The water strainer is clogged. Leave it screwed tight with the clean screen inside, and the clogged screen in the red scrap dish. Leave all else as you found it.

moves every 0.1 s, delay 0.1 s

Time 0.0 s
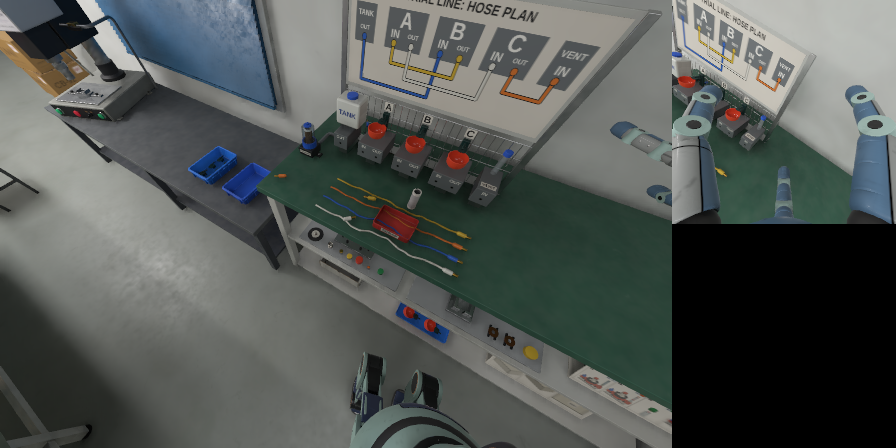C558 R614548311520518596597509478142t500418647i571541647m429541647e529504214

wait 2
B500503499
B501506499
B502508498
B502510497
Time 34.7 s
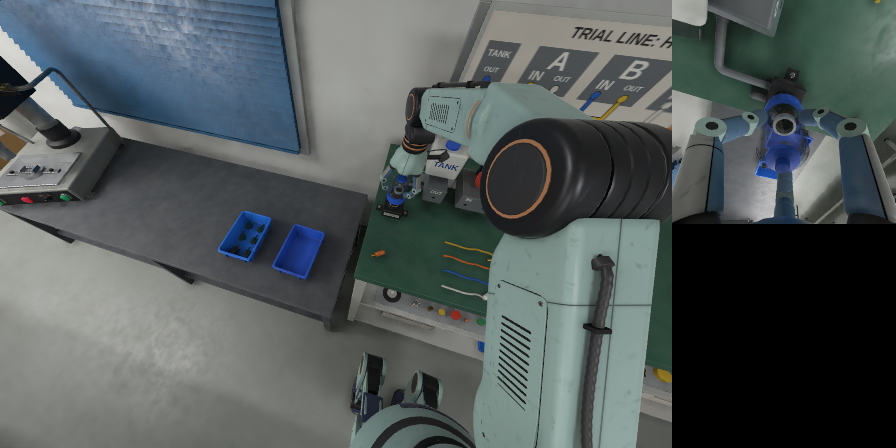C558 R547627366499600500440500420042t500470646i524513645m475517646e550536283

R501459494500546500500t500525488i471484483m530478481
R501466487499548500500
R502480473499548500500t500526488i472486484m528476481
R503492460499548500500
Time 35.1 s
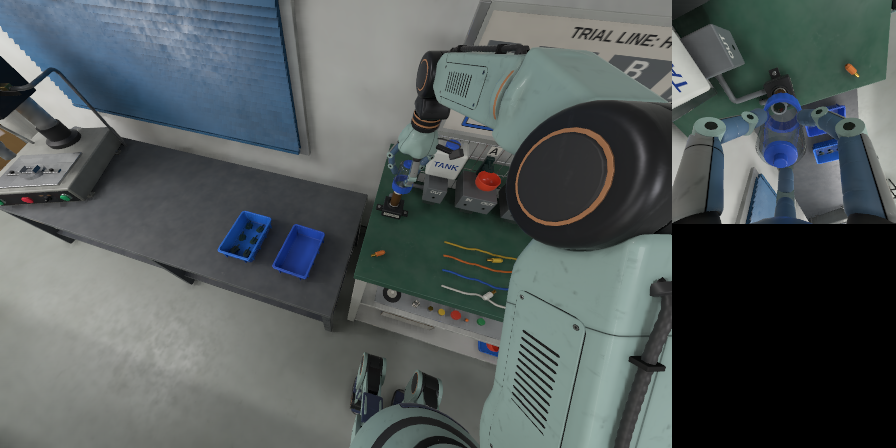C558 R548613361500600500405500470042t500470646i523512645m476518646e550530278

R505497454499547500500
R505499452499547500500m528475481
R504503455499547500500
R503507460499547500500
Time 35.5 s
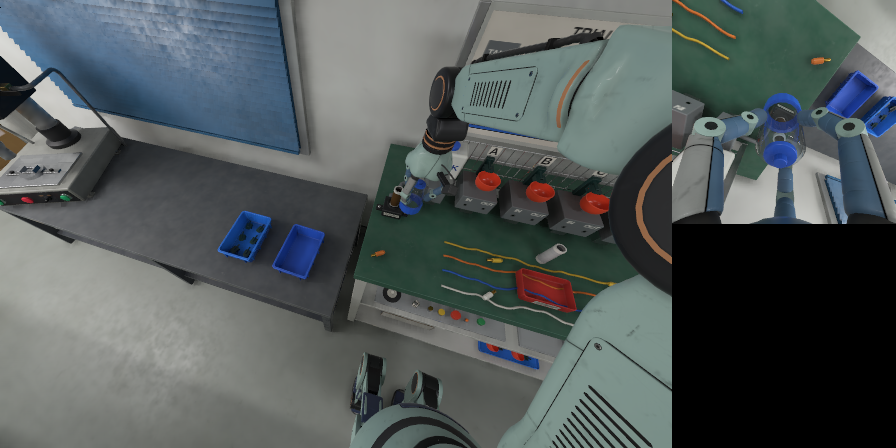C558 R549612339500600501412500548042t500469646i522512645m474517646e552515259

R503515468499548500500
R503525477499548501500i473486485m528474480
R501536488499547501500
R500543496499544500500
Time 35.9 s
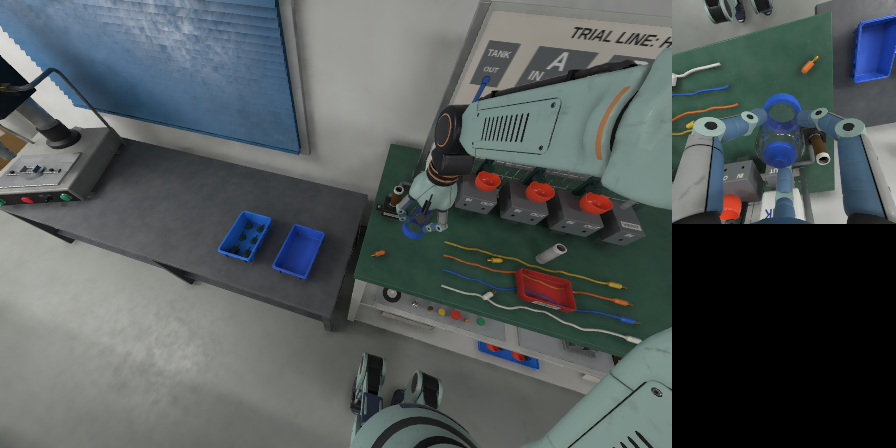C558 R550621329499600500458499591042t500469646i522513645m473516646e552512254

R500545499500530500500i476486486
R500541500500514500500
R500533500500505500500
R500524500
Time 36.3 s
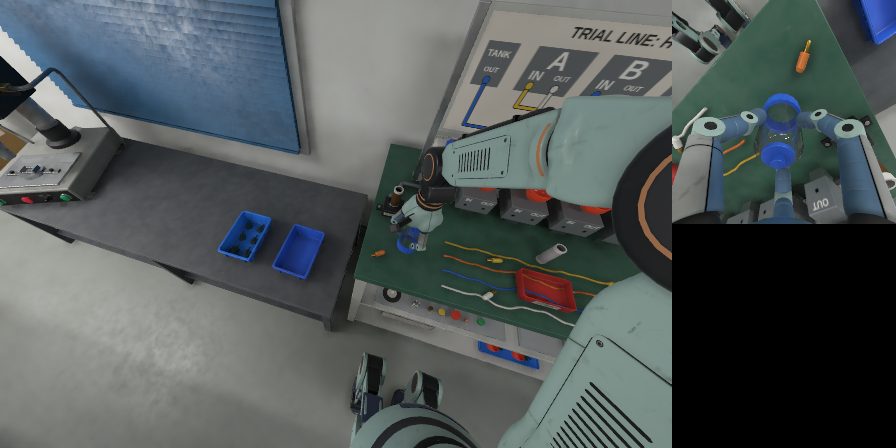C558 R550641328499600500495500600042t500469646i520513645m472515646e552519265

R500512500
Ri478486487
hold
hold
R500502500
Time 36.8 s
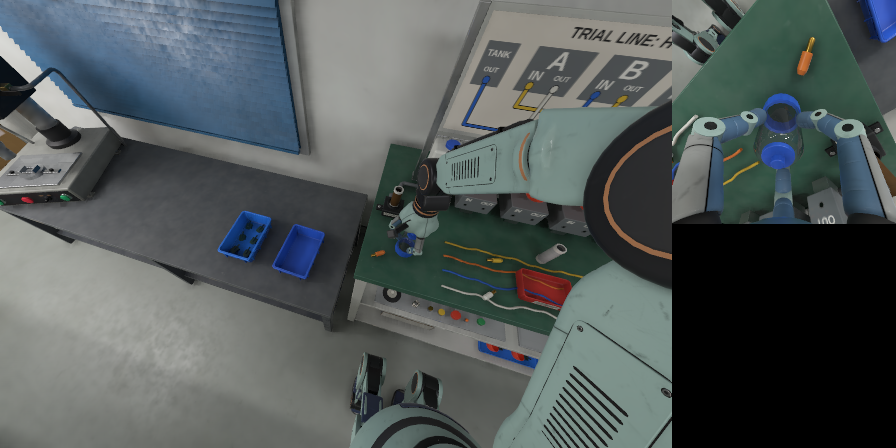C558 R550644328499600500495500600042t500469646i520513645m472515646e553520266

R500505500i479486488
R500506500
R500506500
hold
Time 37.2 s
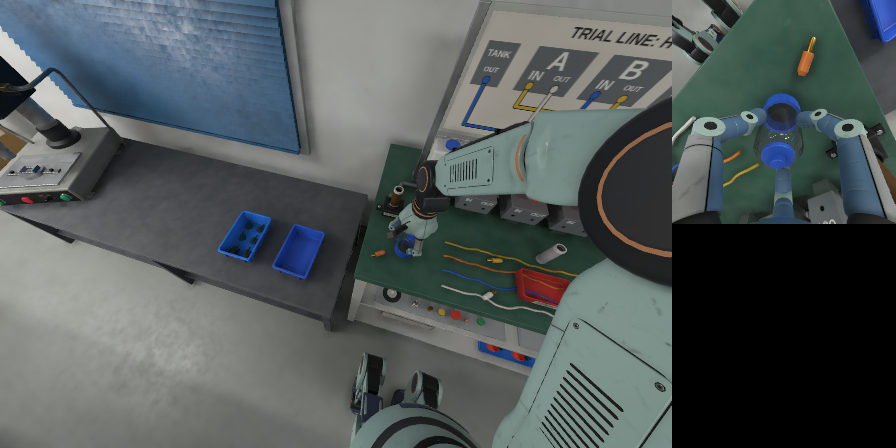C558 R550646328499600500495500600042t500469646i521513645m472515646e553521268

hold
Rt499527488i480486489
hold
Rt499521492i485490493m525483487
Rt500507498i494496498m509493497
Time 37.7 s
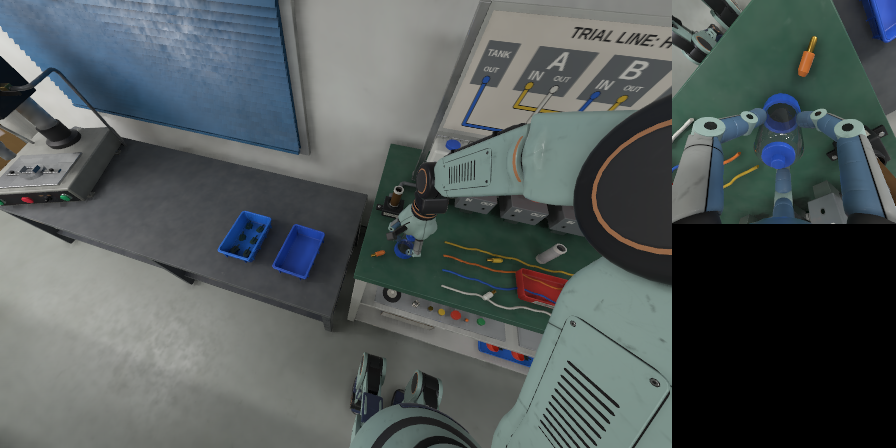C558 R550646328499600500495500600042t500469646i521513645m472515646e553521268

R500499500t500499500i500501500m499500500
Rt500497500i502502500m497500500
R500496500500502500500t500496500i504503500m496501500
R500486500500511500500t500494500i510505500m496502500
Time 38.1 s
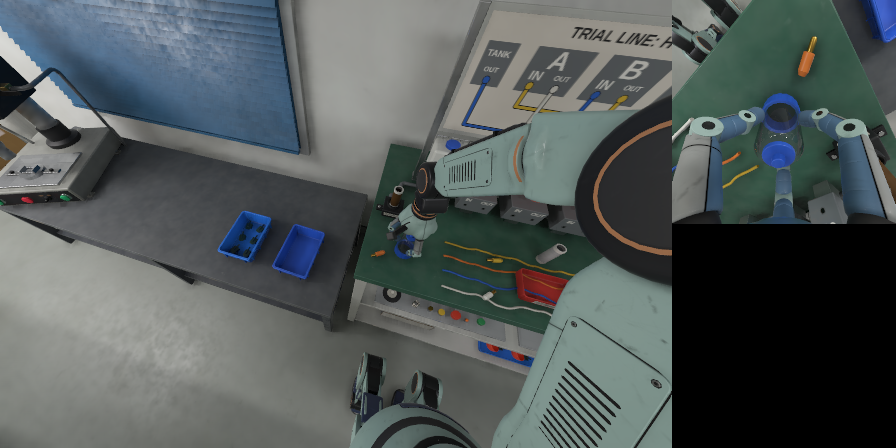C558 R550646328499600500495500600048t500466646i523514646m470516647e553521268

R500474500500521499500t500495500m497503500
R500461500500531499500t500499500i506503501m499502500
R499454501500537500500i503501501
R499455509500542501500
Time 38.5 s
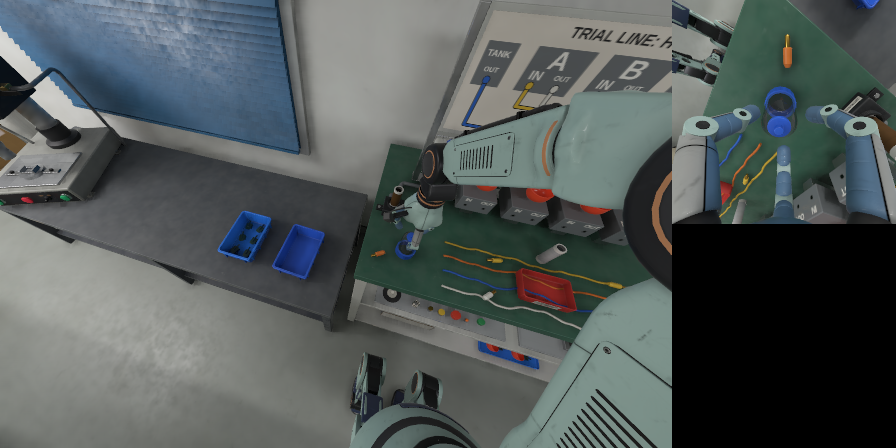C558 R550633328500600500532500595060t500461646i532519646m467519647e552517261

R498462520500545500500
R497478535499545500500
R496492547499543500500
R495500553500542500500
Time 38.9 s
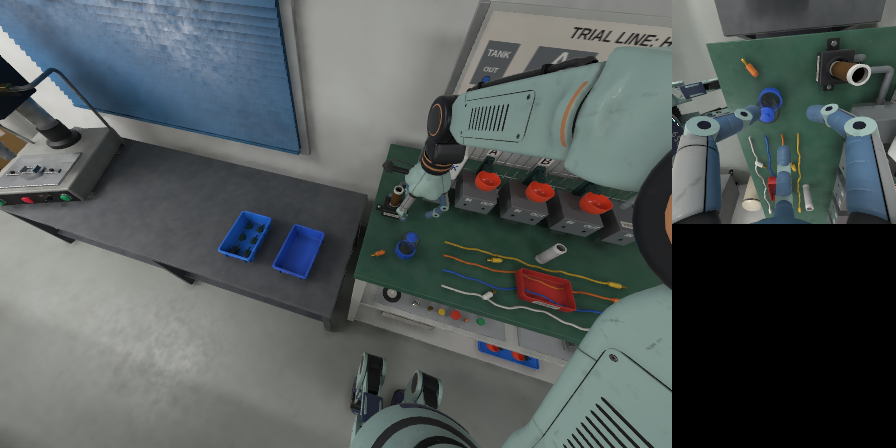C557 R549619340500600500583500555060t500462646i533519647m467519647e552516260

R495501553501541500500
R496503549501540500500
R496507541501536500500
R497515525501525500500
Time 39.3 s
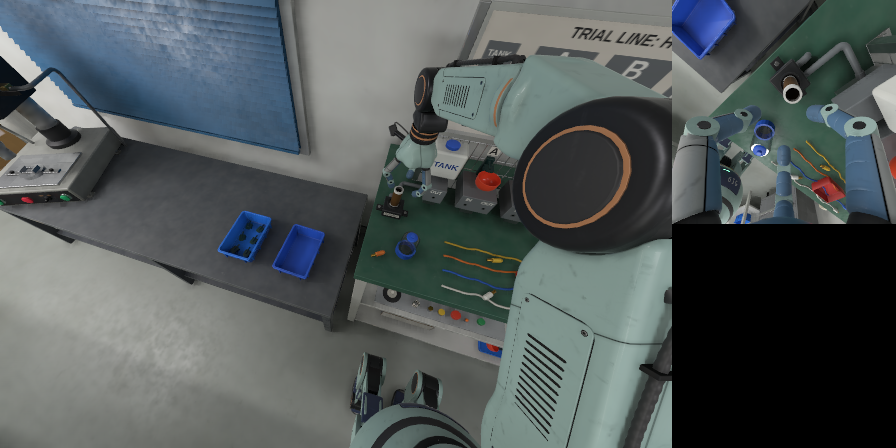C558 R548619361500600499600500497060t500462646i533519647m467519647e550529277

R499519509501514500500
R500513501501506500500
hold
hold
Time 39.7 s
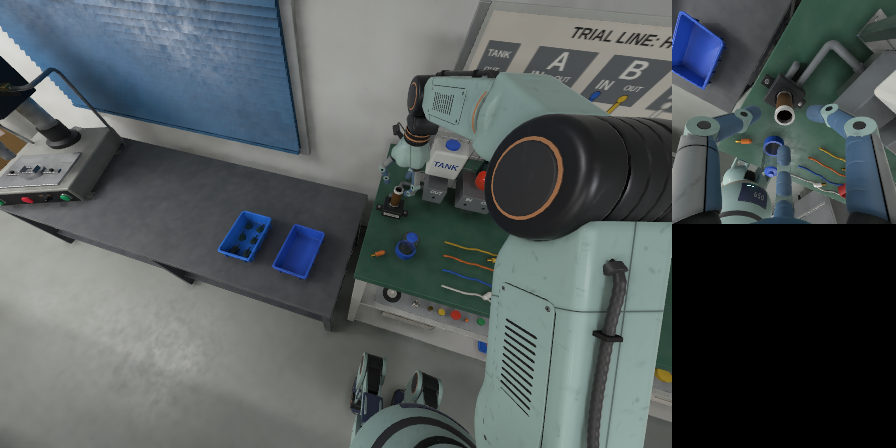C558 R547625365500600500598500478060t500462646i533519647m467519647e550535283

hold
hold
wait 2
R500506500t500504500i495497500m504497500
R500511500
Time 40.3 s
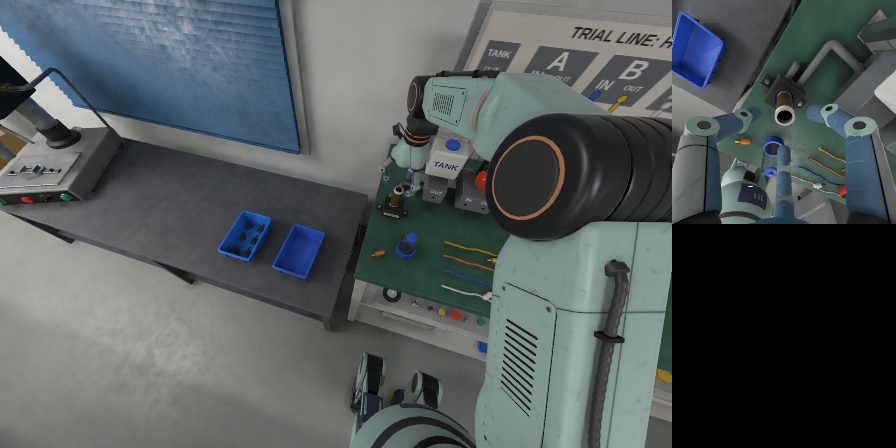C558 R547626365500600500598500478059t500462646i533519647m467519647e550535283

R501513501t500504500m504498500
R501513501t500504500i495497500m504498500
R500514500t500504500i495498500m504498500
R500514499t500504500i495497500m504498500
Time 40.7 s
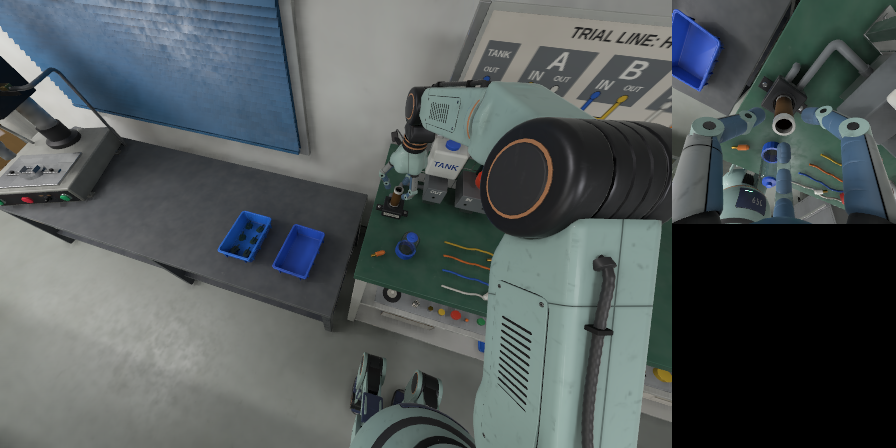C558 R547632366500600500598500478045t500469646i526515647m473516647e550537285

R500513500t500504500i495497500m504498500
R500511500t500504500i495497500m504498500
R500507500t500504500i495497500m504498500
Rt500504500i495497500m504498500
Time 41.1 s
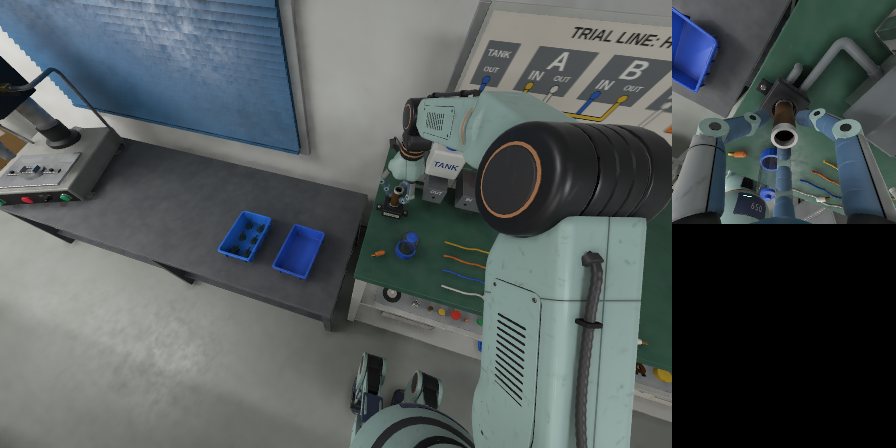C558 R547637365500600500598500479036t500473646i521512647m477513647e550539286

Rt500504500i495497500m504497500
Rt500504500i495497500m504497500
Rt500504501i495497500m504497500
Rt500504501i497499500m505498500
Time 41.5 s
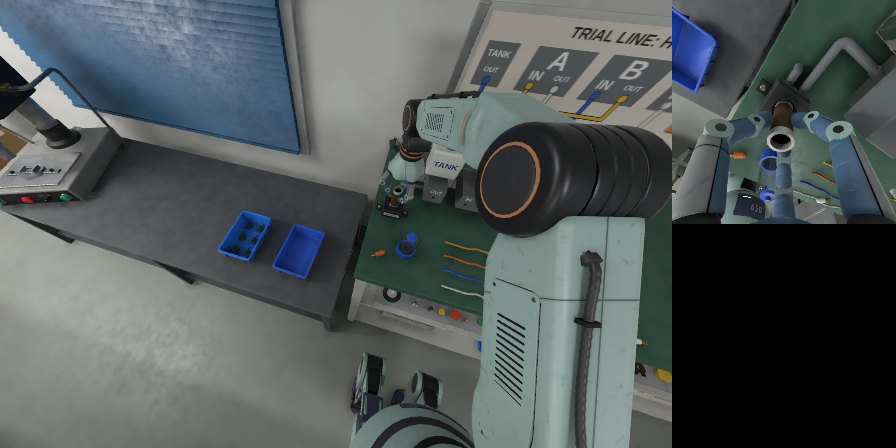C558 R547637366500600500598500478025t500478647i515509647m481511647e550539286

Rt500502499i495497497m505498498
Rt500507496i489493493m511494494
Rt500512493i483490489m516490490
hold
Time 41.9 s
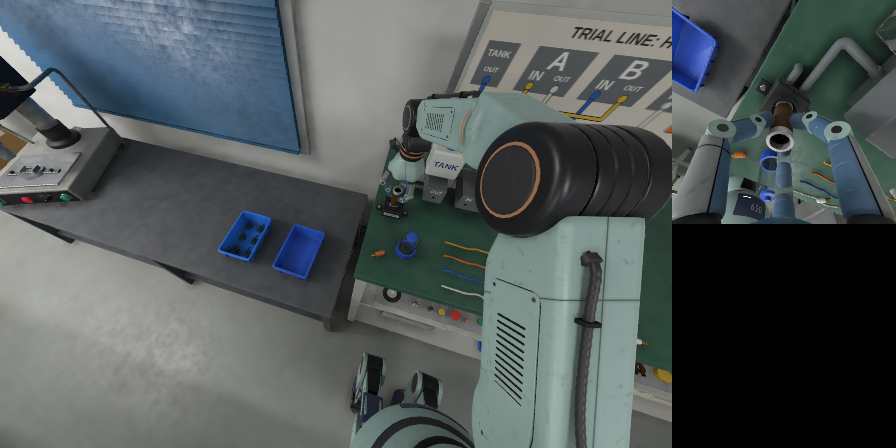C558 R547637366500600500598500478023t500478646i514507646m482510646e550539286

R500498500i484492492m515491492
R500486500i485493492
R500472500
R502460498501500501500
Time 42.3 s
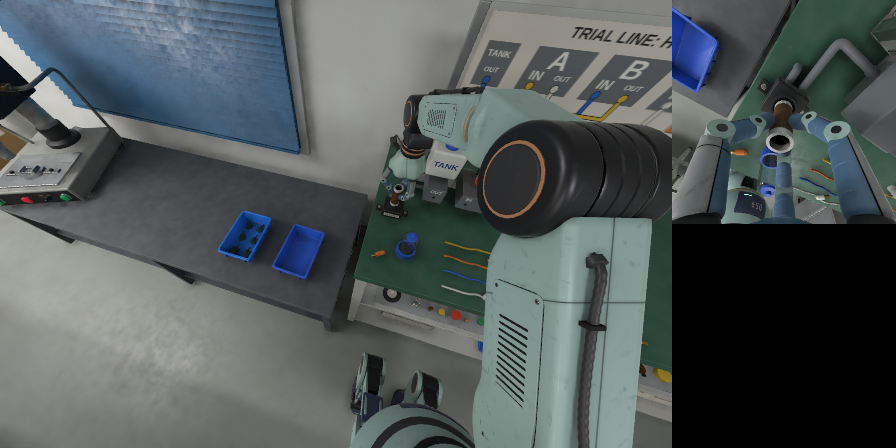C558 R547633365500600500598500478022t500479646i514507646m483510646e550538285

R507456494504500503500
R521463484512499507500
R534478474520498510500
R541490468525498512500
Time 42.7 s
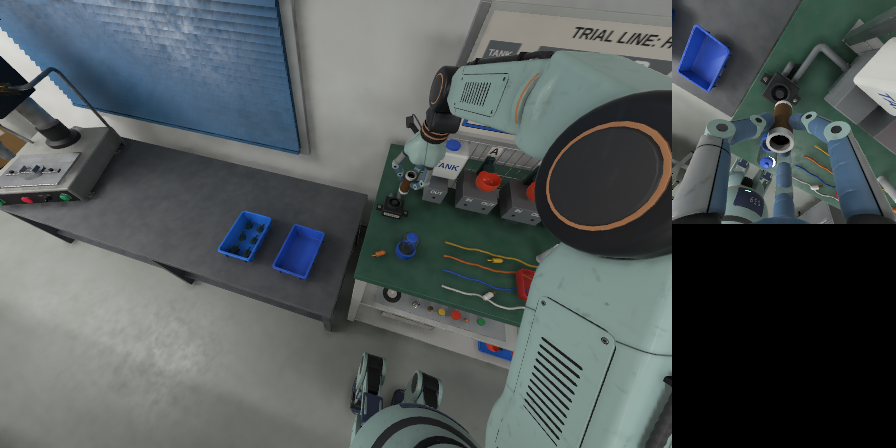C558 R553617361493599513598510480022t500479646i514507646m483510646e553527274

R541498467526499511500
R541501469524501507500
R541501470521502504500
R542501469516504502500
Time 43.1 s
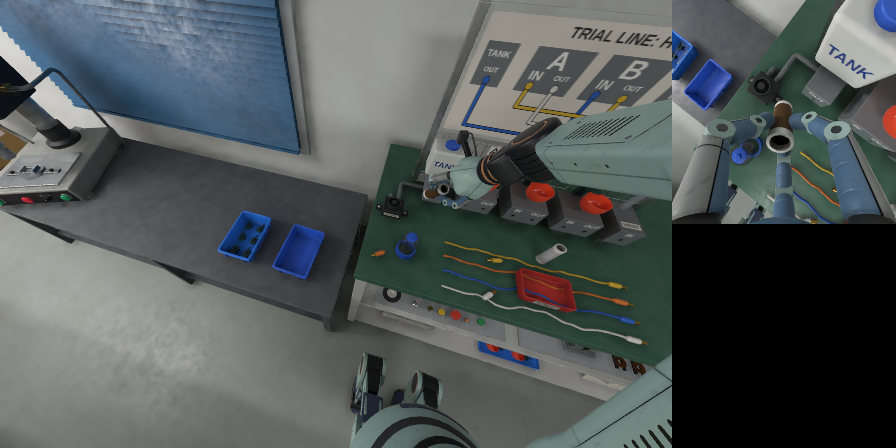C558 R573615347480583552595530489022t500479646i514507646m483510646e561511249

R542501469510507501500m515490492
R541501470505509500500
R542500469502510499500
R542500469500510499500
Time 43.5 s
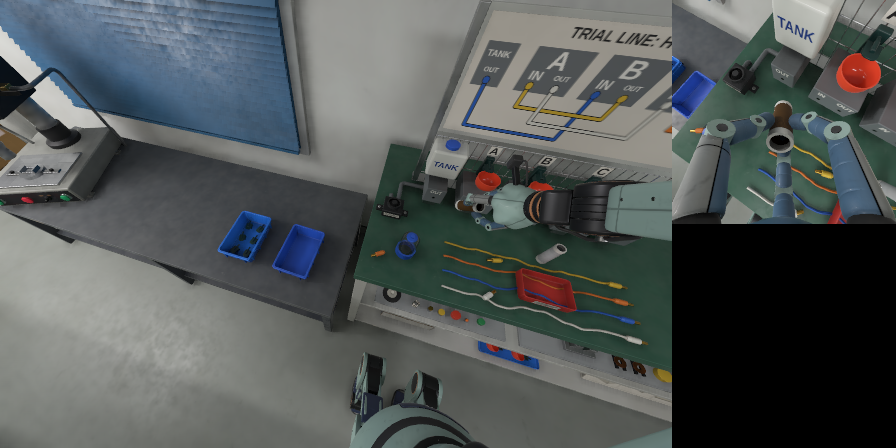C558 R589615335486577562593532481022t500479646i514507646m482510646e562509243

R541500470498511500500
R541501470495511500500
R542500470492511499500
R542499471486511499500i485494492m515489492
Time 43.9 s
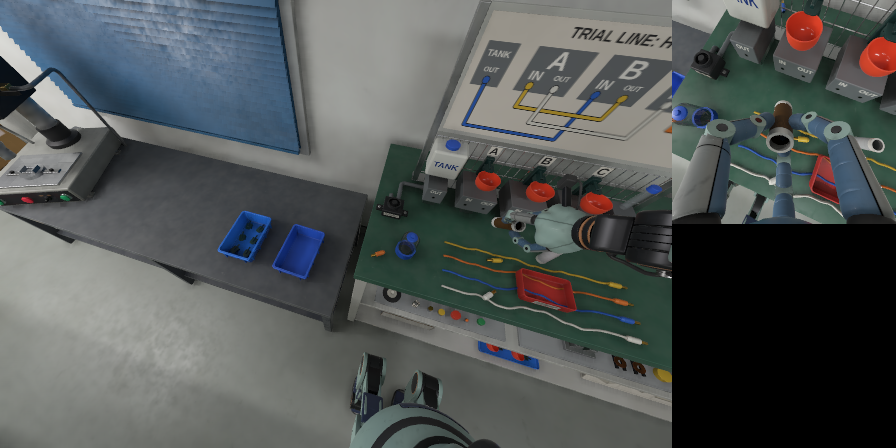C558 R608615321496580560589531466022t500479646i514507646m482510646e563507239

R541499472479511500500
R541500474475511501500
R542501474472511501500
R542508474471511502500
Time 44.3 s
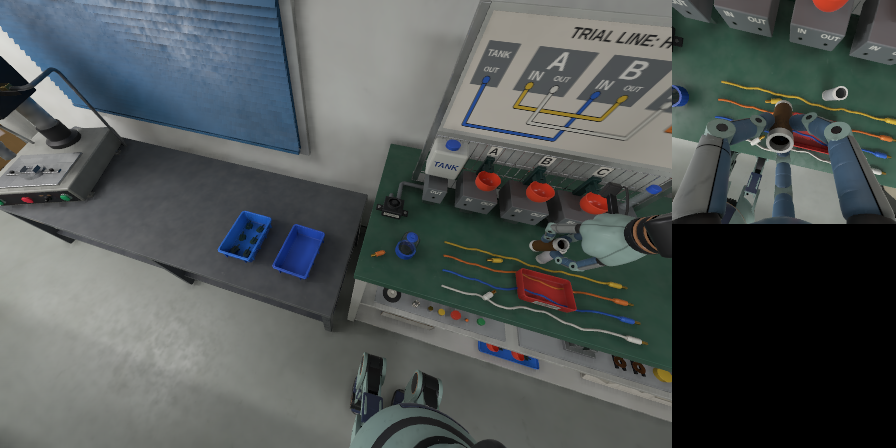C558 R628615306502596529580516442022t500479646i513508646m482509646e569510241

R540519476473511503500
R528531483481508502500
R514539492490504501500
R505536498495501500500
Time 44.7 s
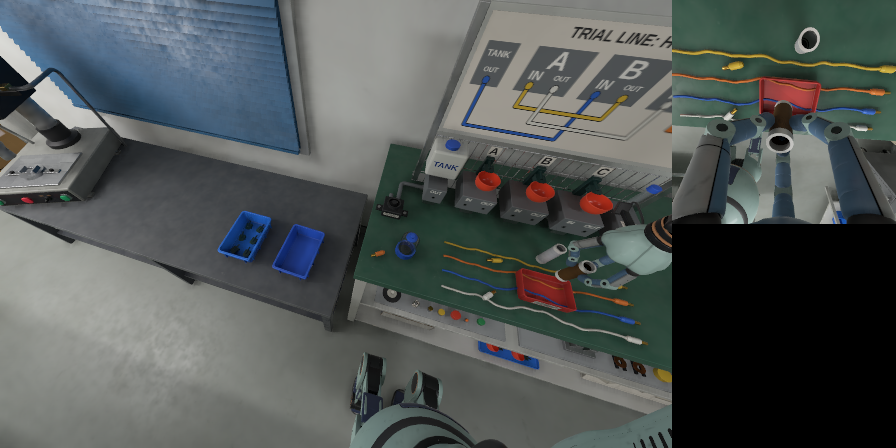C558 R639625297500600503573502431022t500479646i513508646m481509646e579516249

R501529500t500510496i488493494m515492492
R500516500
R500506500t500508497i491495496m512493494
hold
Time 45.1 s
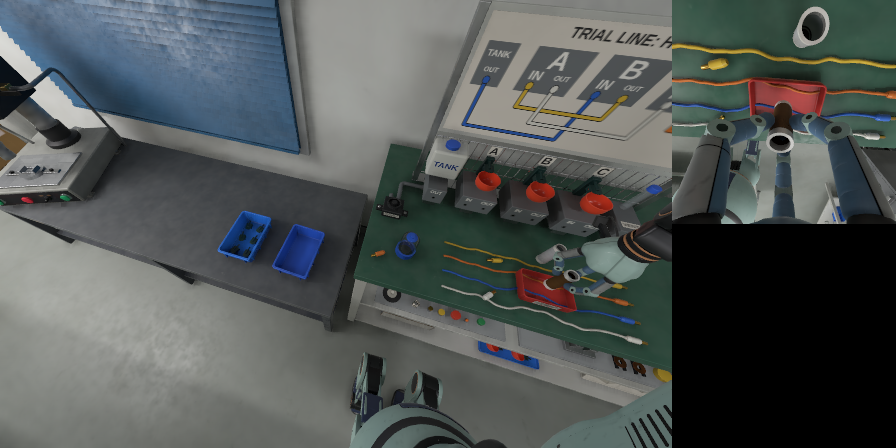C558 R640635297500600500572500431022t500479646i513508646m482510646e585521254

hold
R501511501499500502500
R502521502498500504500
R503523502498500504500
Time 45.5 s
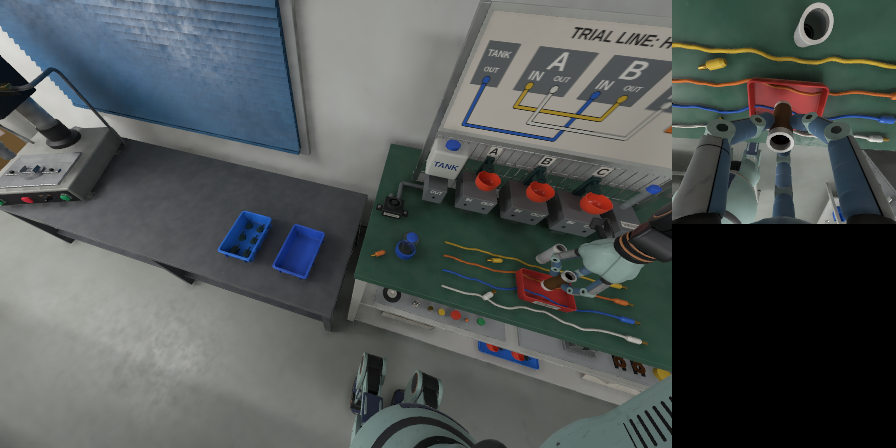C558 R641639297498600499572501431022t500479646i514508646m482510646e586522255

R502518501
R500510499
hold
R500501500t500509496i489494494m513492493
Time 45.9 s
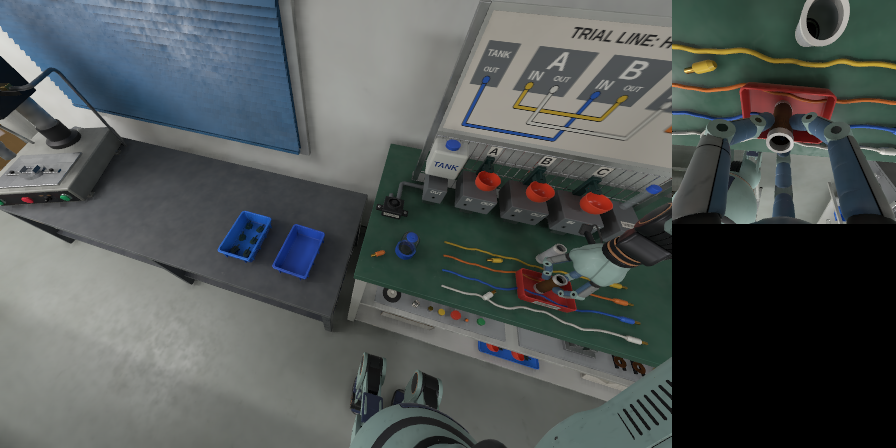C558 R641645298495600497572502431022t500479646i514508646m482510646e591527259

Rt500511495i488493493m515491492
Rt500509496i490494495m512493494
Rt500503499i497498499m504498498
R500500500t500499500i501501500m499501500
R500499500t500497500i503502500m497501500
R500497500t500495500i504503500m496502500
R500488500t500483500i519511500m486508500
R500478500501500499500t500486500i517509500m488508500
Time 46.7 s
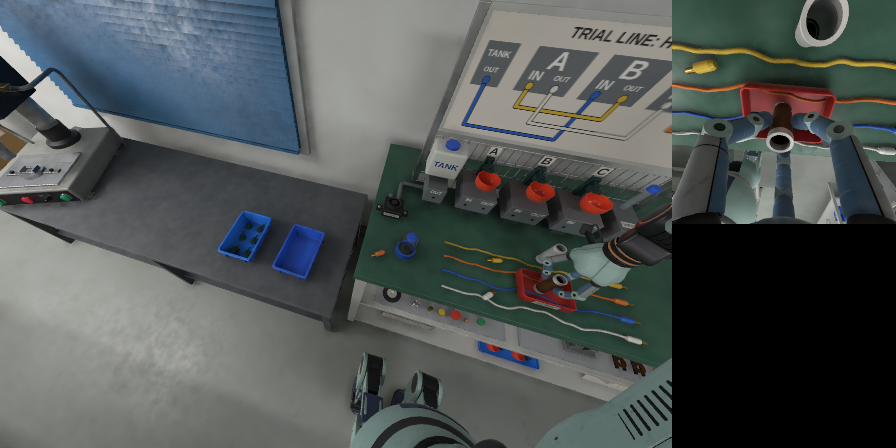C558 R641644298495600497572502431028t500476646i516509646m479511646e590527258

R500467500t500492500i512507500m492506500
R501462503501500499500
R507468515
R513479529500500499500
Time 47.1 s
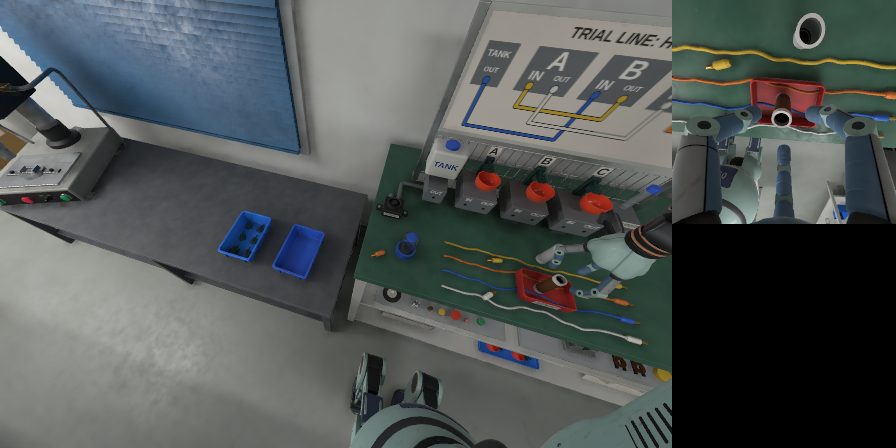C558 R642629299497600499572502431058t500463646i531518646m468519647e585521254

R518490538500500498500
R519498541
R516508536501500499500
R513515527
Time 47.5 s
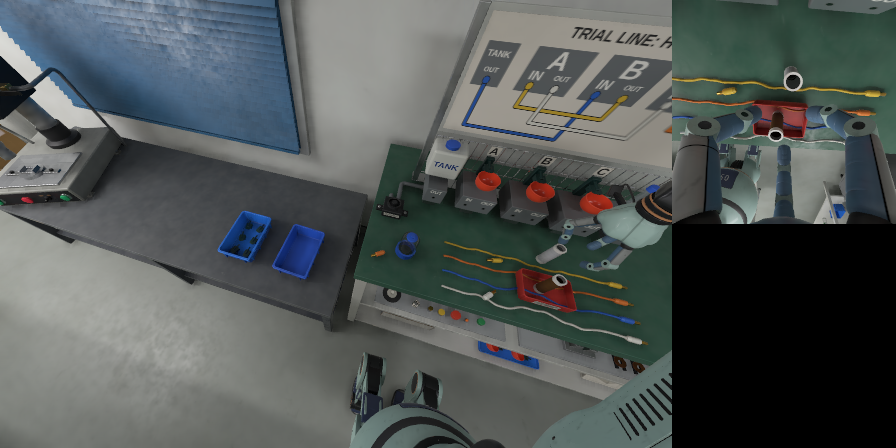C558 R649626315499600499572500431058t500463646i532519646m468519647e591531263

R508518516501500499500
R503517507
R500510502501500499500
hold
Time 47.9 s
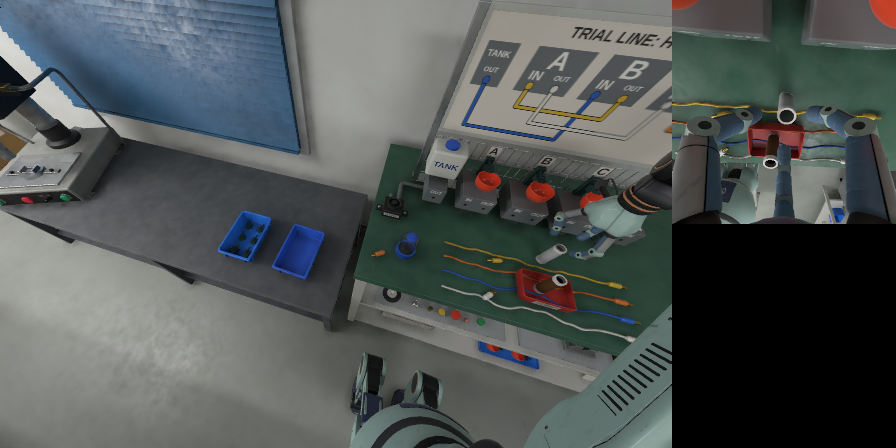C558 R652633321500600500572500431058t500463646i532519646m468519647e594536266

hold
hold
hold
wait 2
R501509498t500504500i496497500m504497500
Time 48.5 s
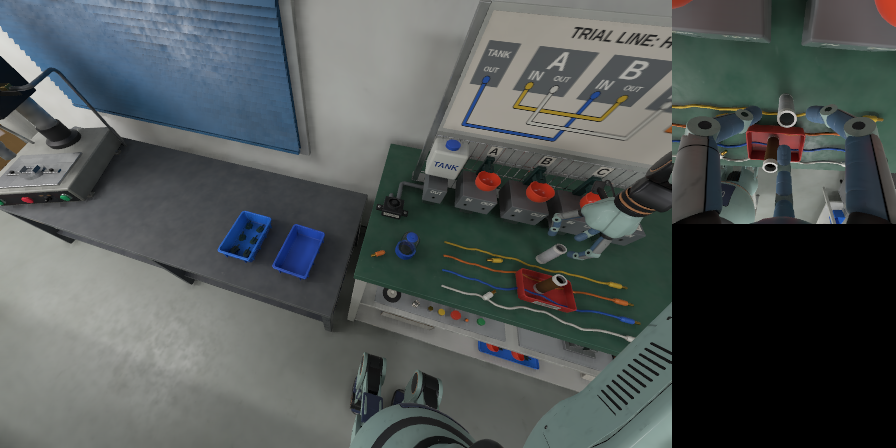C558 R652633321500600500572500431058t500463646i532519646m468519647e594536266

R502518496
R502522496t500504500i496497500m504497500
R502522498t500504500i496498500m504498500
R501519499t500504500i496498500m504498500
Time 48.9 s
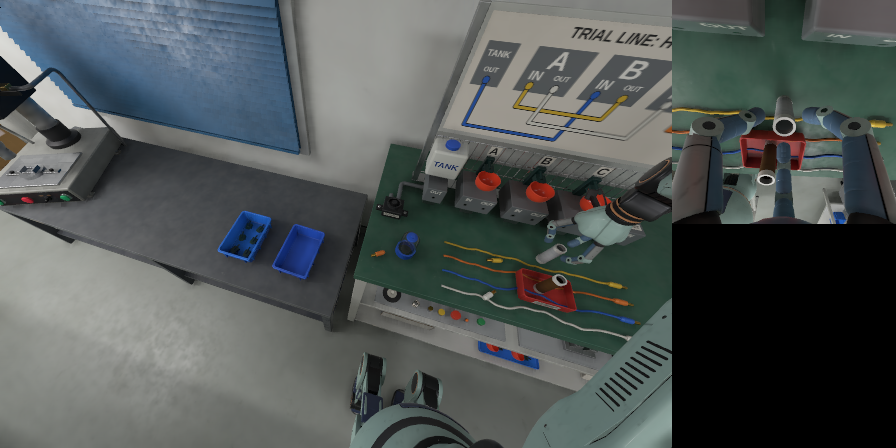C558 R653640320500600500572500431048t500468646i528516646m472516647e595538267

R500513499t500504500i496498500m504498500
R499507500t500504500i496498500m504498500
R500502500t500504500i496498500m504498500
Rt500504500i496498500m504498500
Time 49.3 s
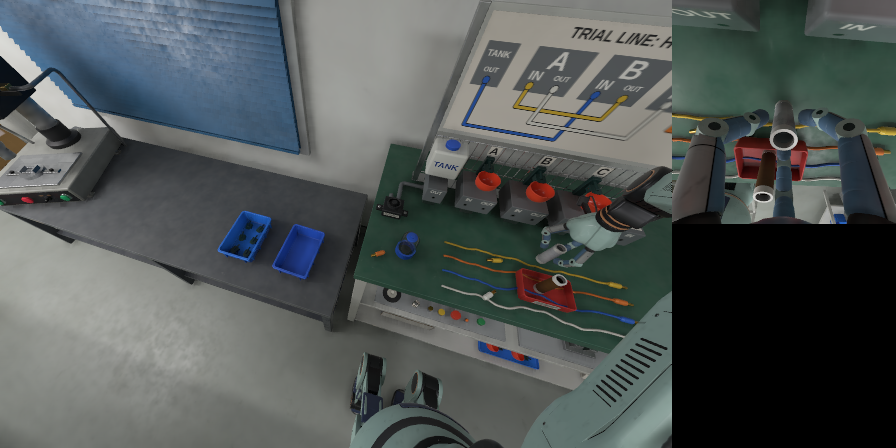C558 R653645319500600500572500431037t500473646i523513646m477513647e597540268

Rt500504500i496498500m504498500
Rt500504500i496498500m504498500
Rt500504500i496497500m504497500
Rt500504500i496497500m504497500
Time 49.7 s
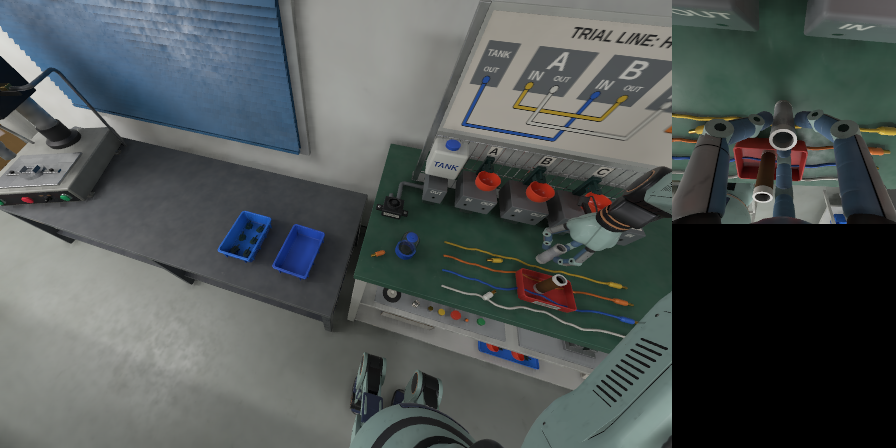C558 R653645319500600500572500431028t500478646i519511647m481511647e597540268

Rt500504501i496497500m504497500
Rt500501500i497498499m503498499
Rt500506497i491495495m509495495
R500498500t500511494i485492491m515492491
R500486500t500513494i484491491m516491491
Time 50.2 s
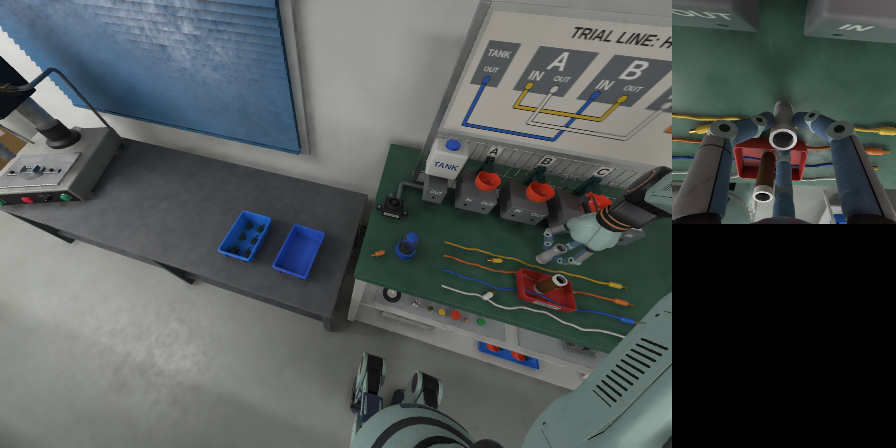C558 R653645319500600500572500431023t500479647i516509646m484509646e597540268

R500471500
R499458500m515492492
R498451501501500500500i485492492
R490450504506498499500
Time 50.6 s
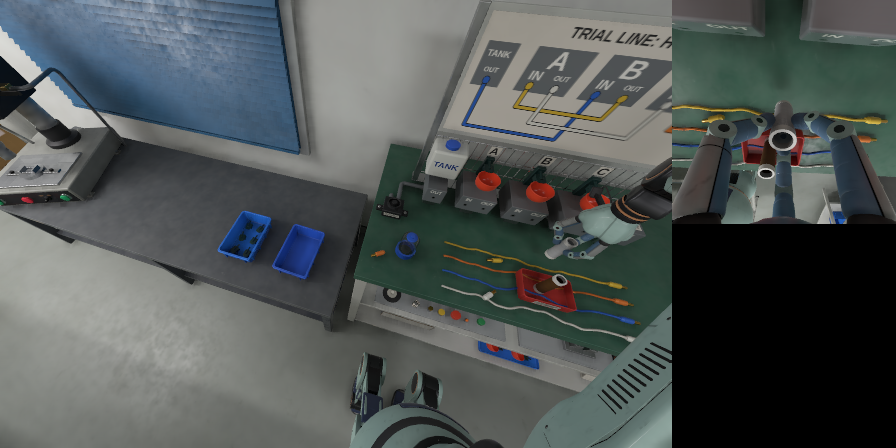C558 R653634319500600500572500431022t500480646i516509646m484509646e594535266

R479457507512495498500
R466472512520492498500
R456487516526489497500
R452496518529488497500
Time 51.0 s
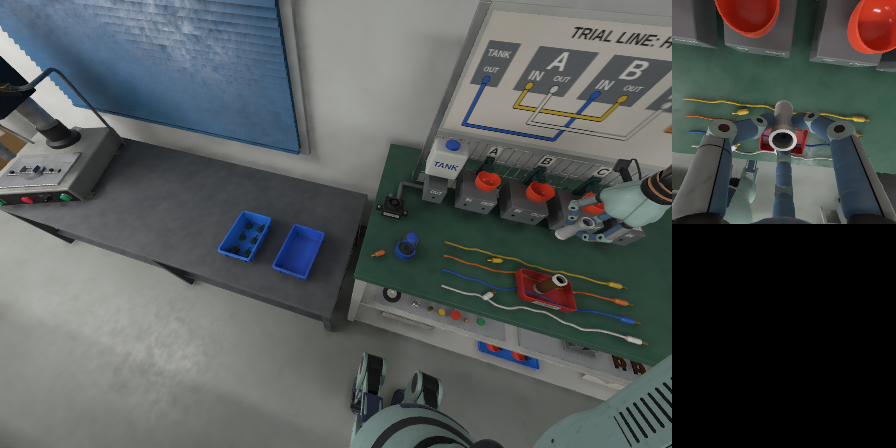C558 R644616323502598519577510437022t500480646i516509646m484509646e584522257

R453500517528489499500
R453502518524489500500
R452502519519489500500
R452501520512490500500
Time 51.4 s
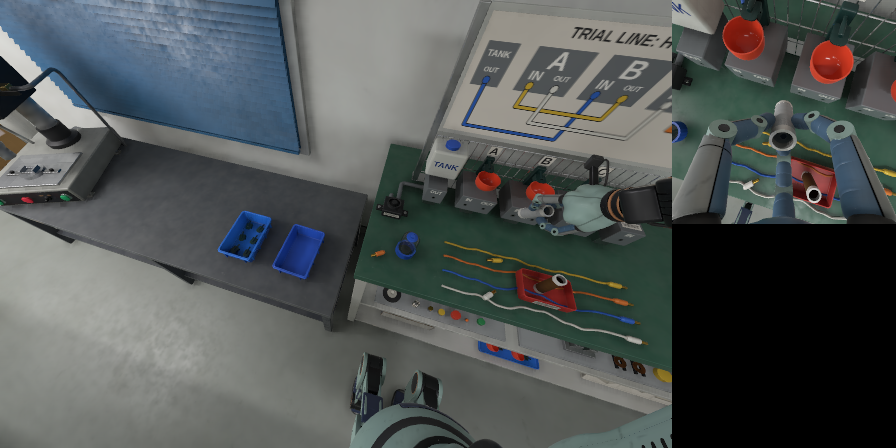C558 R623615333499583555587528459022t500480646i516509646m484509646e572513248

R450501522506489500500
R450501522502489501500
R450500522500489501500
R451500522499489500500
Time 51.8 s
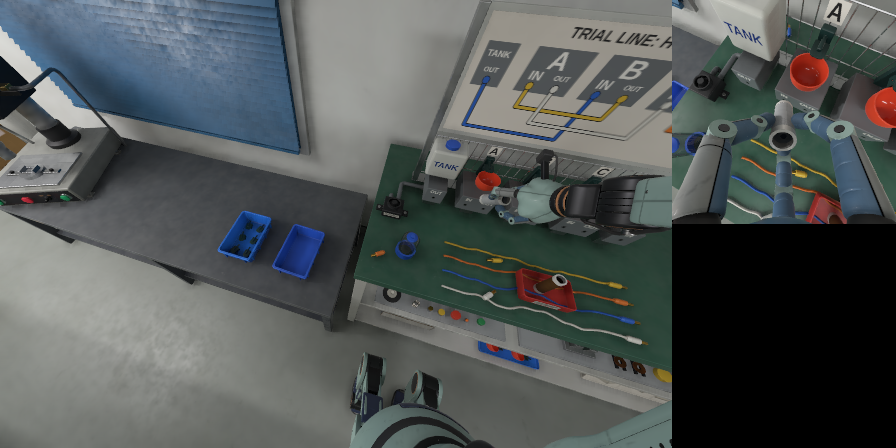C558 R599615343489577563592532478022t500480646i516509646m484509646e566512249

R450500522496489500500
R450500522490489498500
R450499523485490495500
R452499523480490493500
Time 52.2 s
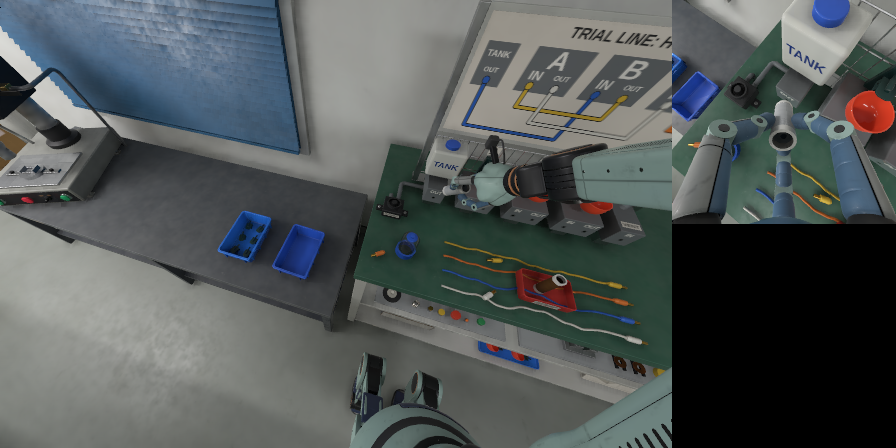C558 R576615353481583552596527491022t500480646i516509646m484509646e562514254

R454499522477491491500
R456502522476492488500
R455505522475492486500
R464518517480494488500
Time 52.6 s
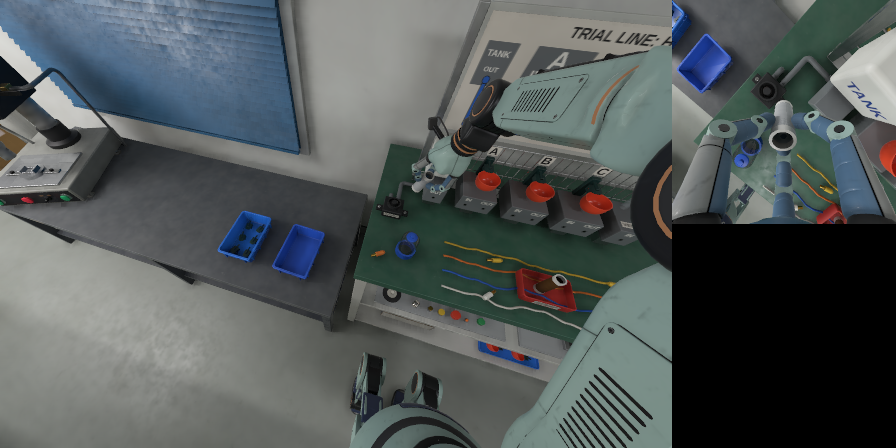C558 R556616362490598518599510497022t500480646i516509646m484509646e554525272

R476532512487496492500
R489534506494498496500
R496527501498499499500
R499515499
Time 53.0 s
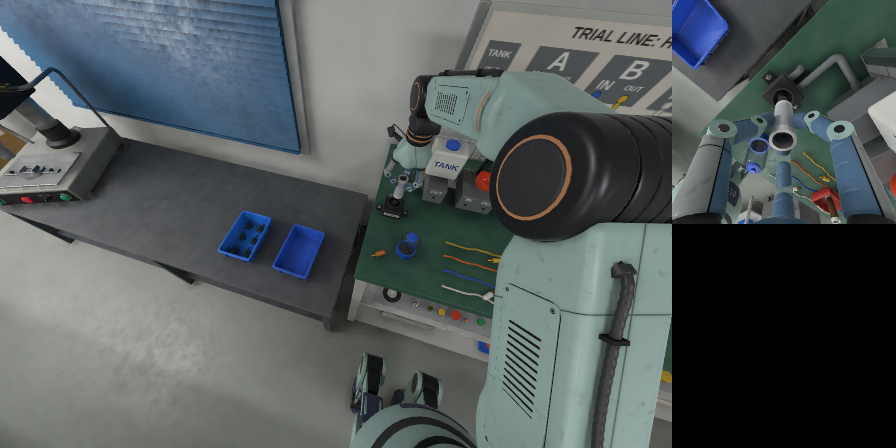C558 R548627365501600500600499502022t500480646i516509646m484509646e550535283

hold
R501501500
hold
hold
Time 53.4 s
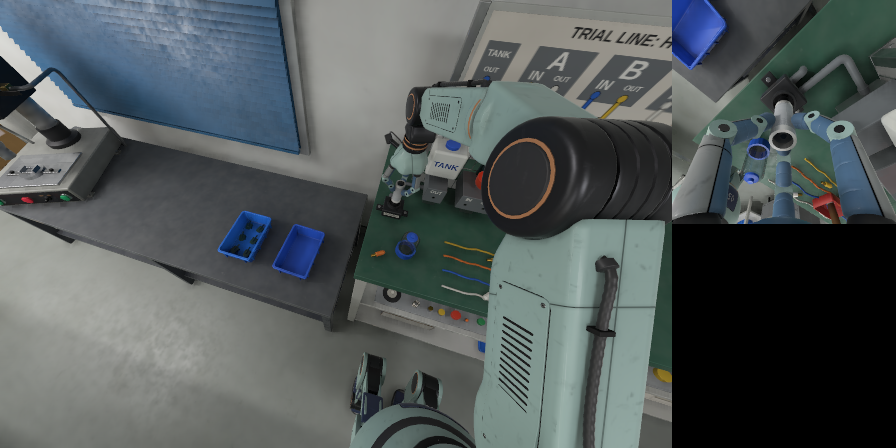C558 R548630365500600500600500502022t500480646i516509646m484509646e550537284

R500501500500500501500
R500502501500500502500t500512494i486491492m514491492
R500504501500500502500
R501505500
